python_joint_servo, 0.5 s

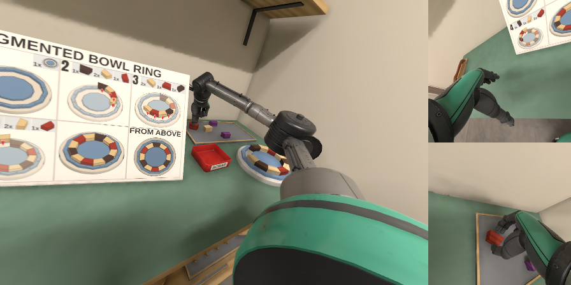R joints -50 114 74 71 66 -77 59, 635 -560 47, -1 1 -100, 59 -80 -1, 34, tips 15 22 124, 24 71 125, 6 71 125, -10 40 66, -21 39 59. L joints 94 51 -41 137 72 -115 69, 433 148 124, 0 0 -100, -100 0 0, 96, tips 15 12 123, 21 -106 124, 4 -106 125, -13 -107 122, -28 -104 102. Torso joints 112. Base. Head -52 18. Camera 200 -74 315, 45 -75 -48, -75 -61 25
right.servo_j([-0.876, 1.984, 1.286, 1.236, 1.151, -1.337, 1.032])
right.gripper.move(0.034)
right.move_thumb(0.015, 0.022, 0.124)
right.move_index(0.024, 0.071, 0.125)
right.move_middle(0.006, 0.071, 0.125)
right.move_ring(-0.010, 0.040, 0.066)
right.move_little(-0.021, 0.039, 0.059)
left.servo_j([1.649, 0.884, -0.711, 2.392, 1.264, -2.002, 1.206])
left.gripper.move(0.096)
left.move_thumb(0.015, 0.012, 0.123)
left.move_index(0.021, -0.106, 0.124)
left.move_middle(0.004, -0.106, 0.125)
left.move_ring(-0.013, -0.107, 0.122)
left.move_little(-0.028, -0.104, 0.102)
torso.move(0.112)
base.move(0.000, 0.000, 0.000)
head.move(-0.913, 0.316)

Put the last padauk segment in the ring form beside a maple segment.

right.servo_j([-0.837, 1.981, 1.193, 1.251, 1.176, -1.295, 1.060])
right.gripper.move(0.021)
right.move_thumb(0.015, 0.030, 0.123)
right.move_index(0.024, 0.064, 0.125)
right.move_middle(0.006, 0.064, 0.125)
right.move_ring(-0.010, 0.040, 0.065)
left.servo_j([1.651, 0.883, -0.711, 2.391, 1.265, -2.004, 1.206])
